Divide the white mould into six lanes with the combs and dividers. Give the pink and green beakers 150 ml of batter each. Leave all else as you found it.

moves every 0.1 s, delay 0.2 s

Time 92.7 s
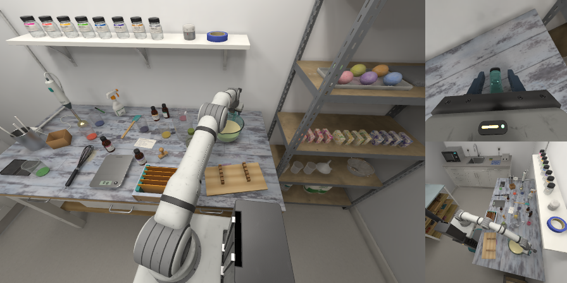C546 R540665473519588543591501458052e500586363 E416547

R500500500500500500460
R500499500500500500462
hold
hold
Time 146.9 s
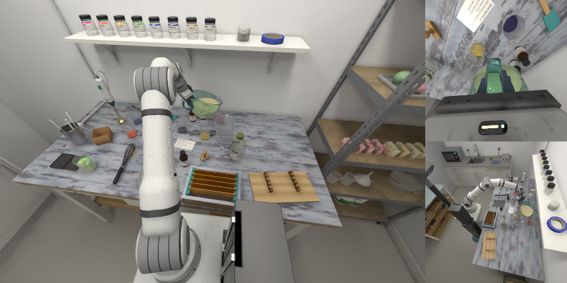C547 R469633448524596516443500582023e463549349 E416547

R502497500502500498500
R502497501501500498500
R502497501501500498500
R503498500501500498500
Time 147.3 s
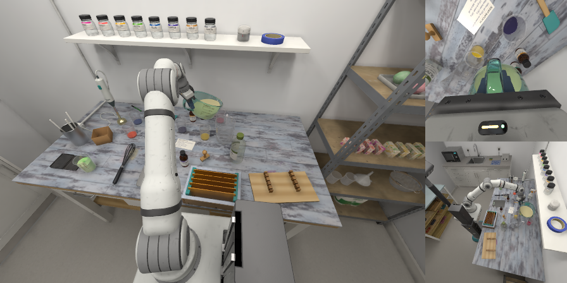C547 R470635448520597515443500582023e464551350 E416547

R503498501502500498500
R503498500502500498500
R503497501501501498500
R503497501501501498500
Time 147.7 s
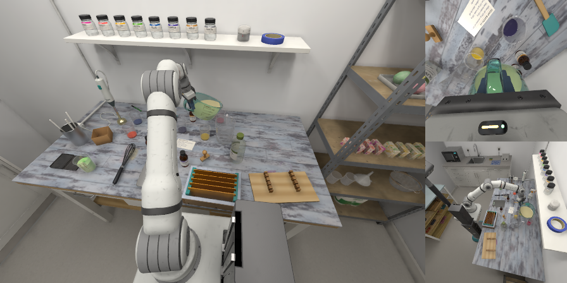C547 R471636448517598512443500582023e465552352 E416547

R503496501501500498500
R503496500502499498500
R502494500501500498500
R502492501501501498500
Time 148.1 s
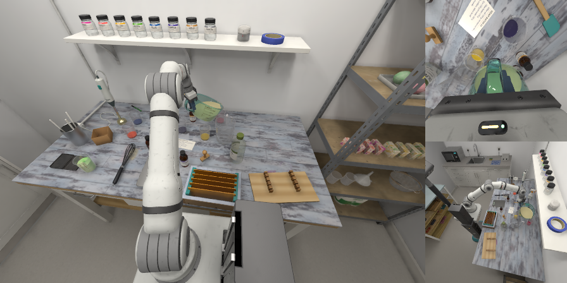C547 R472638449513599509443500582023e467554353 E416547

R502491501502500498500
R502491500
R502491499502500497500
R502492500
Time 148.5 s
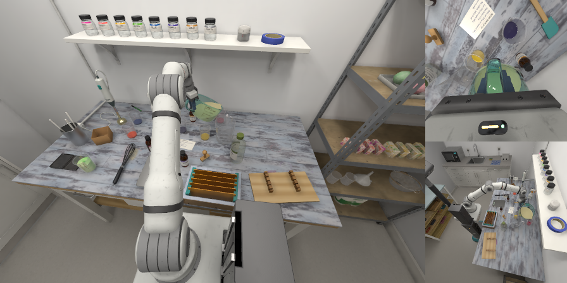C547 R472637449510599507443500582023e468555353 E416547

hold
hold
hold
R500494500
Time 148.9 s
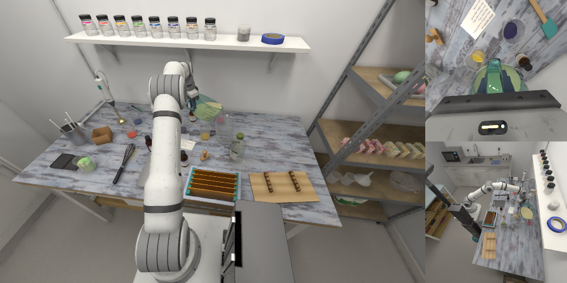C547 R472636449509599507443500582023e468556354 E416547

hold
hold
hold
hold
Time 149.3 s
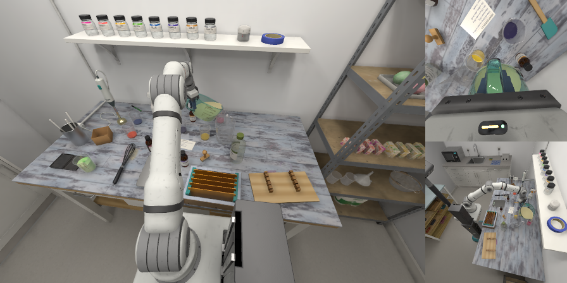C547 R472636449509599507443500582023e468556354 E416547

hold
hold
hold
hold
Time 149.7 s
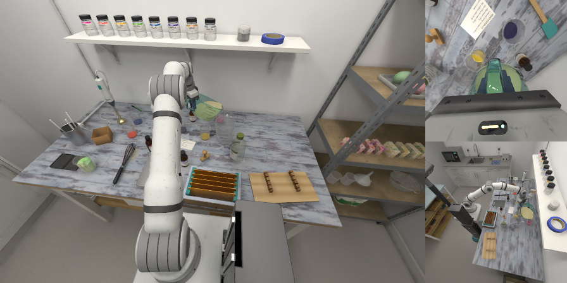C547 R472636449509599507443500582023e468556354 E416547

hold
hold
hold
hold
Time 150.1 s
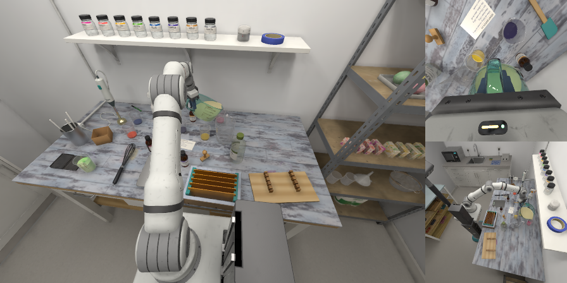C547 R472636449509599506443500582023e468556354 E416547

hold
hold
hold
hold
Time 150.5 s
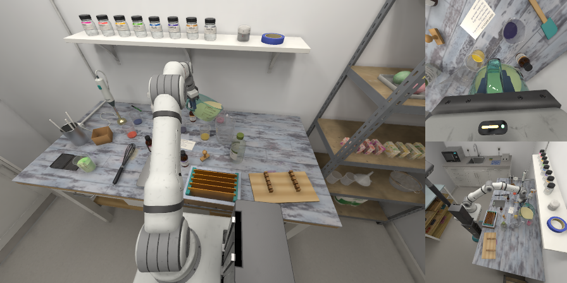C547 R472636449509599507443500582023e468556354 E416547

R501493500502500497500
R501492500
R502492500502500497500
R502492500
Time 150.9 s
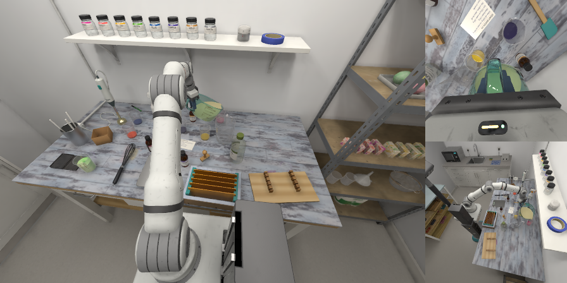C547 R472636449509599506443500582023e468556354 E416547

R501493500503500497500
hold
R501494500
hold
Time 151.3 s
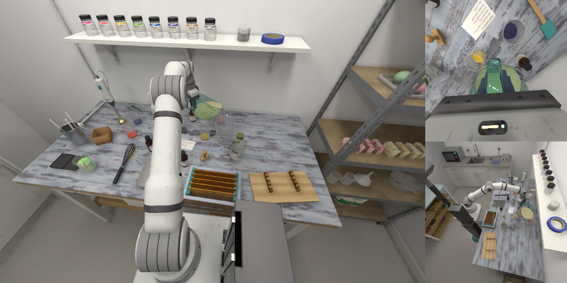C547 R472636449508600506443500582023e468556354 E416547

hold
hold
R501494501
R502494502
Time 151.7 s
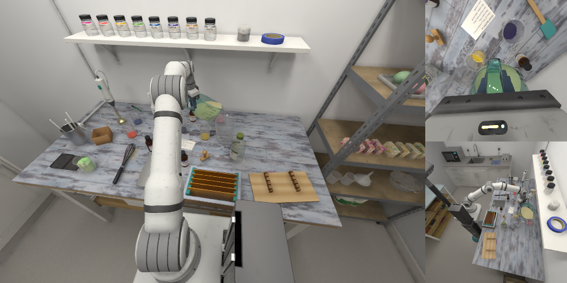C547 R472635449508600506443500582023e468556354 E416547

hold
hold
hold
hold
